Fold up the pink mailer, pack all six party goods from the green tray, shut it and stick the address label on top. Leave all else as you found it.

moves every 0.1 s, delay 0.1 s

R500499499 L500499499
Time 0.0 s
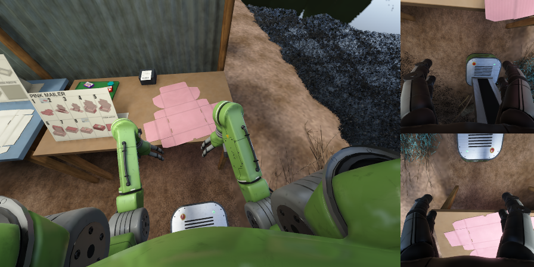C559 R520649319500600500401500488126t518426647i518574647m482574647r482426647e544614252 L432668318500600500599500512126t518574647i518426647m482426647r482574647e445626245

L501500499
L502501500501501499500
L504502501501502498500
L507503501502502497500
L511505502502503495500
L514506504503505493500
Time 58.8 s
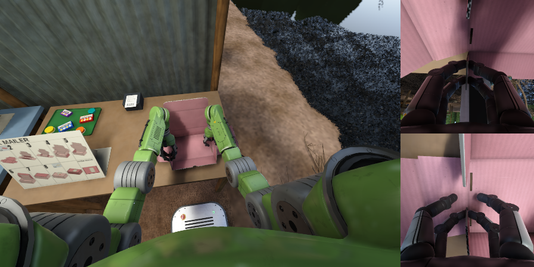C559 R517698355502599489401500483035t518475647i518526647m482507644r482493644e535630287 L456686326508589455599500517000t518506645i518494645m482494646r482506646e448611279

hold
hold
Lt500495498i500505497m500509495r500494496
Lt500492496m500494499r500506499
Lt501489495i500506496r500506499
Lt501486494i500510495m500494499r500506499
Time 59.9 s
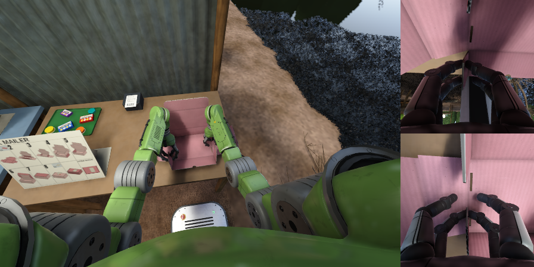C559 R517698355502599489401500483035t518475647i518526647m482507644r482493644e535630287 L456686326508589455599500516000t519502644i518488646m482482645r482520646e448611279

hold
L499504503503500501500
L498507508505500501500
L498511511507500501500
L497515512509500502500
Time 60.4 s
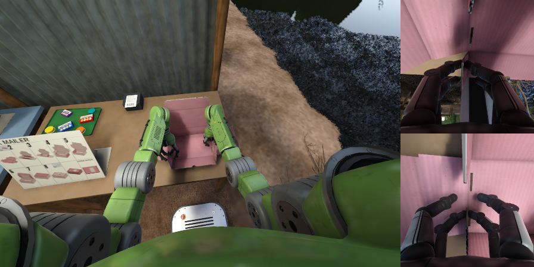C559 R517698355502599490401500483035t518475647i518526647m482507644r482493644e535630288 L456686328507591458599500517000t518501644i518487646m482476646r482524646e448612279

L498518511510500502500
L498520510510500502500
L498520507509500501500
L499519504508500501500
L500517502506500501500
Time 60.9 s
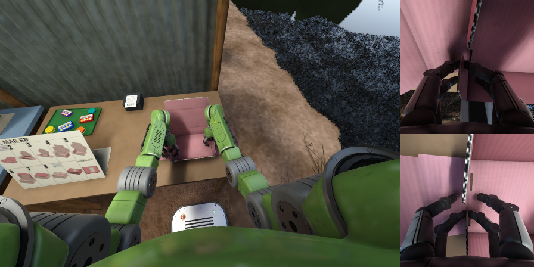C559 R517698355502599489401500483035t518475647i518526647m482507644r482493644e535630288 L455693335504596473599500517000t518499643i518486646m482476646r482524646e448618276

L500514500504501501500
hold
L500505497501500500500
hold
hold
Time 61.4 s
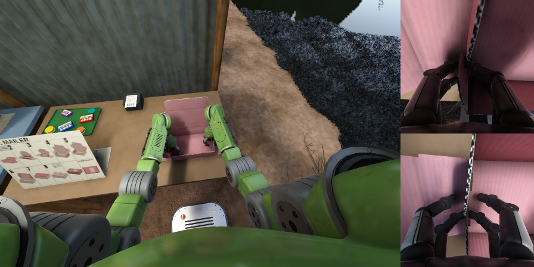C559 R517698355502599489401500483035t518475647i518526647m482507644r482493644e535630288 L455697336503598480599500517000t519500644i518486646m482476646r482524646e448621273

Rt500510500i500492500m500494499r500507498
Rt500515499i500487496m500491498r500509497
Ri500487496
Ri500487496m500490497r500510497
R500501499i500490498m500488495r500511496
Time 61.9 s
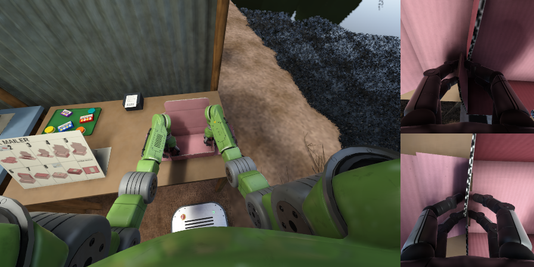C559 R517698355502599489401500483011t518488646i518515644m482507645r482492645e535630287 L455697336503598480599500517000t519500644i518486646m482476646r482524646e448621273

Ri500490498m500487494r500512495
Ri500490497m500487493r500513493
hold
hold
Ri500490495m500495497r500509496
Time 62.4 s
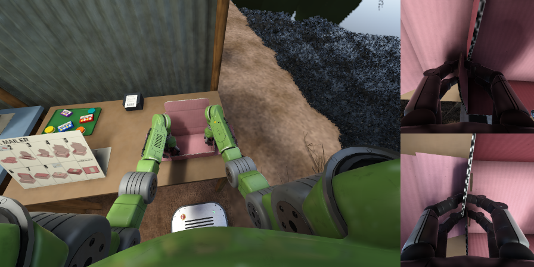C559 R517698355502599489401500483000t518488646i518504642m482506645r482492645e535630287 L455697336503598480599500517000t519500644i518486646m482476646r482524646e448621273

Ri500488493m500492495r500512495 Lt500503500i500516494m500495501r500505500
R500501499m500489494 Lt500501500i500508497m500498500r500502500
R500502499i500488492m500487493r500513494 L500504497t500499500i500499500m500501500r500499500
R500503499r500513493 Lt500497499i500496501m500501500r500499500
R500504499i500488492 Lt500498499i500495501
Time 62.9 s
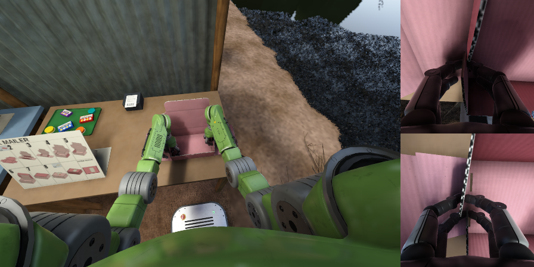C559 R517699355502599489401500483000t519486647i518501641m482507644r482493645e535630287 L455698336503598480599500517000t519504645i518489645m482474646r482526647e449621273

Rm500488494 L500491497t500500499i500495501m500498500r500502500
Rm500488495 L499471498t500502499i500494501m500496500r500504500
L497455500t500516501i500489501m500491500r500509500
L496450500500500499500t500520502i500492500
L486455505500500498500t500516502m500496500r500504500
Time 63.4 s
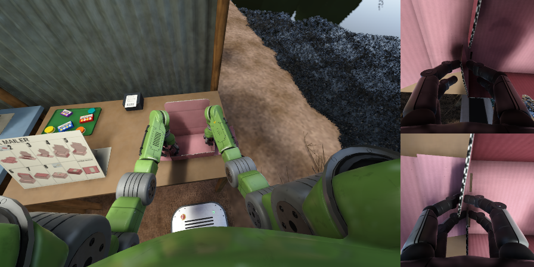C559 R517699355502599489401500483000t519485647i518500639m482507644r482493644e535630287 L454688336503598480599500517011t519508644i518480647m482471647r482529647e448617271

L472462512500501496500t500508501m500499500r500499500
L460470516500501494500m500502500r500497500
L454476516501501493500m500504500r500496500
L450485511502501494500m500505500r500495500
L448494504502501494500m500505500r500495500
